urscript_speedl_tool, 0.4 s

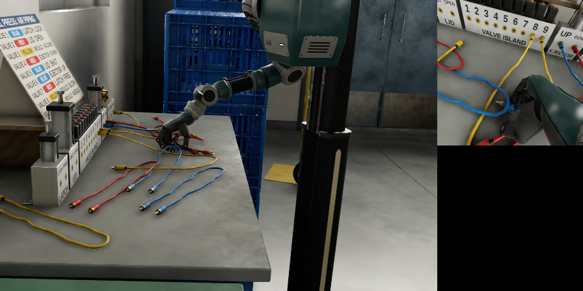R -125 492 1586, 4 90 -43, -100 5 2, 12, tips 17 28 107, 17 66 108, 6 43 74, -10 41 66, -22 39 59. Base. Camera 492, 1 28 96, 100 -5 0

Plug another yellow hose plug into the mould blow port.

speedl(in_tool([-0.001, -0.002, 0.003, 0.00, 0.00, 0.00]), a=5)
rq_move(223)
set_thumb([0.000, -0.003, 0.000])
set_index([0.000, 0.000, 0.000])
set_middle([0.000, 0.000, 0.000])
set_ring([0.000, 0.000, 0.000])
set_little([0.000, 0.000, 0.000])
set_base([0.000, 0.000, 0.000])
